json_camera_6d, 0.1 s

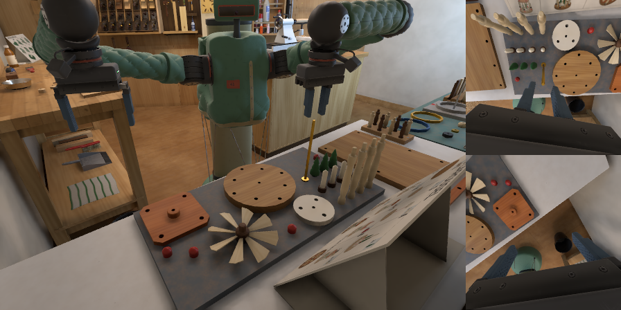R -288 -73 567, 2 87 50, -98 12 -18, 110. L 219 -117 682, 2 86 50, -95 18 -27, 32. Camera 1287, -2 -87 -50
{"right": {"position": [-0.288, -0.073, 0.567], "rotation": [0.218, 0.486, -0.846, -0.976, 0.124, -0.180], "gripper": 0.110}, "left": {"position": [0.219, -0.117, 0.682], "rotation": [0.320, 0.470, -0.823, -0.947, 0.180, -0.265], "gripper": 0.032}}

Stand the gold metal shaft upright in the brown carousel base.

{"right": {"position": [-0.288, -0.073, 0.567], "rotation": [0.218, 0.486, -0.846, -0.976, 0.123, -0.180], "gripper": 0.110}, "left": {"position": [0.220, -0.112, 0.685], "rotation": [0.318, 0.472, -0.822, -0.948, 0.180, -0.263], "gripper": 0.032}}
